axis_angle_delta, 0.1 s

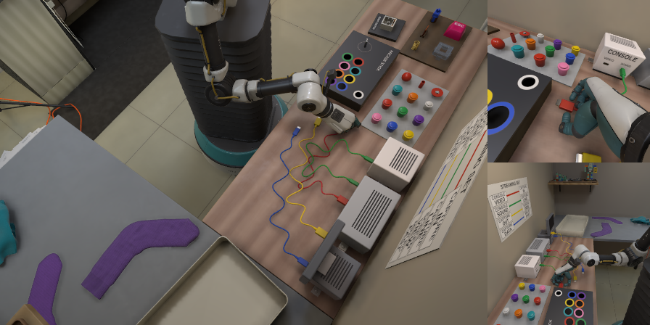R 497 -280 -3, 17 39 -91, 92 -39 0, 17, tips 17 25 106, 17 69 108, 7 44 74, -10 40 66, -21 39 60. Base. Camera 369 -938 1012, -17 39 -91, 97 22 -9

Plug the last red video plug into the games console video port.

position: -0.1 0.0 -0.2; rotation: 0.02 0.87 -0.49 0.1; gripper: 1.7; thumb: 0.0 0.0 0.1; index: 0.0 0.0 0.0; middle: 0.0 0.0 0.0; little: 0.0 0.0 0.0
base: 0.0 0.0 0.0
